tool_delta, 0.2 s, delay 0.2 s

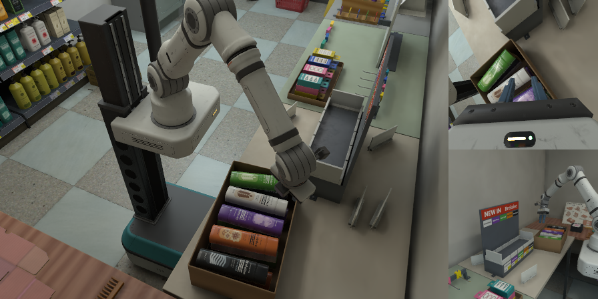R 172 731 574, 12 92 37, 63 22 -75, 35. Base. Camera 937, -1 71 71, 100 1 0

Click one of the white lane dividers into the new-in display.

R573555555500502481500
